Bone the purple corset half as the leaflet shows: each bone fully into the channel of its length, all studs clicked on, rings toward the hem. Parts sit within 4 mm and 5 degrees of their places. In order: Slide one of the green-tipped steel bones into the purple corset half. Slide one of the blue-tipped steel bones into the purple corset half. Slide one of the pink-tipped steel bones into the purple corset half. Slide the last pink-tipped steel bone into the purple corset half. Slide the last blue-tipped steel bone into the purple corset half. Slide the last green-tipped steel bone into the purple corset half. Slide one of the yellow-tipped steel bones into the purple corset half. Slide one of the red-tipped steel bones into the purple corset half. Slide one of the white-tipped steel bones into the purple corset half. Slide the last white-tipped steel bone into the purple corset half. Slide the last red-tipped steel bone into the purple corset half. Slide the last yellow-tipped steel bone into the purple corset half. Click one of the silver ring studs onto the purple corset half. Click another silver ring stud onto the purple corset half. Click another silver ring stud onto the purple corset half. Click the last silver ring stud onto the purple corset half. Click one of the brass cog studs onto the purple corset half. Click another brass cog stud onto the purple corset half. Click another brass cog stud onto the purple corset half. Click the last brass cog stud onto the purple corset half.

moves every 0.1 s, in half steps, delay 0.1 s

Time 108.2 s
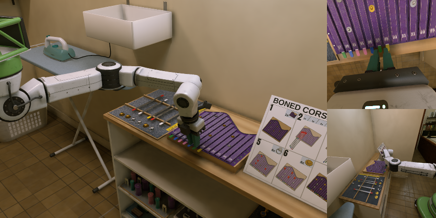C529 R524676496516597517572500431015e441615529

R428500587500500500500e422496571
R427500589e418496566
R428500587e414496561
R428500587e414498554
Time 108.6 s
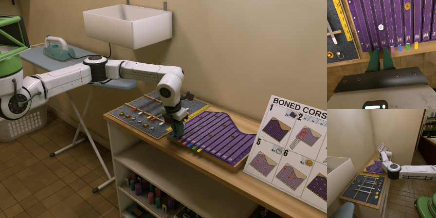C529 R511676512516597517572500431015e428614540

R428498587e410498549
R428500587e408498544
R428500587500498500500
R428500587
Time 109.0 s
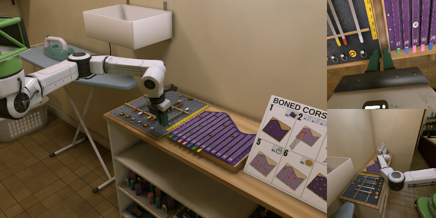C529 R494676533516597517572500431015e405614552

R428498587
R428500587
R428500587e415498515
R428500587e415496510
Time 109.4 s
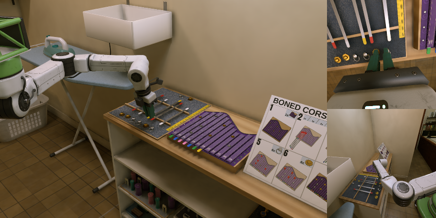C529 R479676551516597517573500431015e386615557

R428498587e417496507
R428500587e422504503
R430500584e432506499
R437504576e440502498
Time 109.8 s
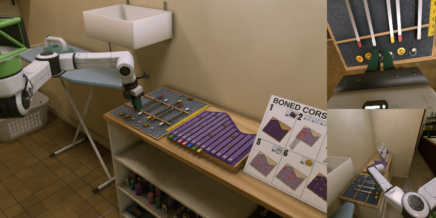C529 R466676567516597517573500431015e374615558

R455518552503500499500
R475526529
R491516511
hold
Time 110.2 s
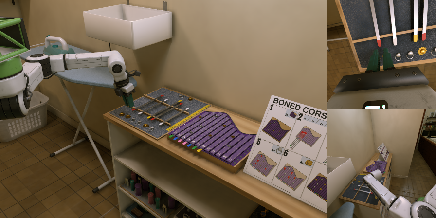C529 R456679579517597517572500431015e364617557

R501500498
hold
hold
hold
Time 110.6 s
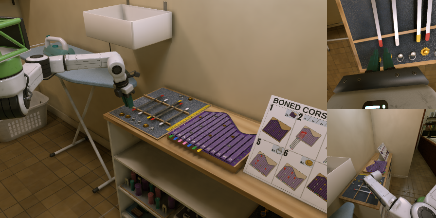C529 R456680579517597518573500431015e364617557

hold
R507514507
R515530514
R513538513
R507532507
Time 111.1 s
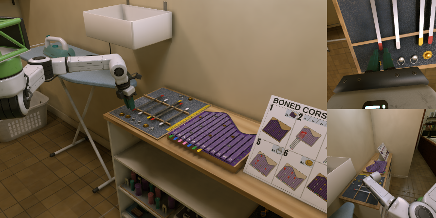C529 R458684581517597517573500431015e366619557

R503524502500500500500
R502514501
R500506500
hold
